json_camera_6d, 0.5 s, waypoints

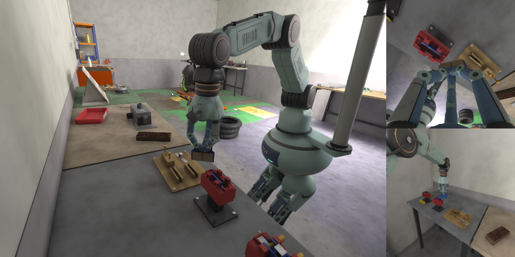R 31 51 526, -3 92 39, -59 -33 74, 0, tips 0 -7 146, 7 0 143, -6 6 146. Base. Camera 428, 4 -92 -38
{"arm": {"position": [0.031, 0.051, 0.526], "rotation": [-0.807, 0.211, -0.551, -0.590, -0.331, 0.737], "gripper": 0.000, "thumb": [0.000, -0.007, 0.146], "index": [0.007, 0.000, 0.143], "middle": [-0.006, 0.006, 0.146]}, "base": [0.000, 0.000, 0.000]}

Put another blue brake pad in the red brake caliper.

{"arm": {"position": [0.071, 0.071, 0.493], "rotation": [-1.000, -0.020, -0.011, -0.003, -0.390, 0.921], "gripper": 0.027, "thumb": [0.000, 0.016, 0.130], "index": [-0.019, -0.011, 0.123], "middle": [0.023, -0.013, 0.120]}, "base": [0.000, 0.000, 0.000]}
